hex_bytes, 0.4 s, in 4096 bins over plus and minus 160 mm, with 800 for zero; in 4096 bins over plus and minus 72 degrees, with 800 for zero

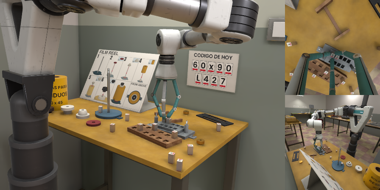R 97 311 1003, 1 100 -1, 76 -2 -65, 19, tips 0 -15 199, 14 7 200, -15 7 200. Base. Camera 1162, 1 23 97, 100 -3 0

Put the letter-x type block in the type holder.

77E63567A8067FB639C3C80077380D86D84C80079D842800800800800
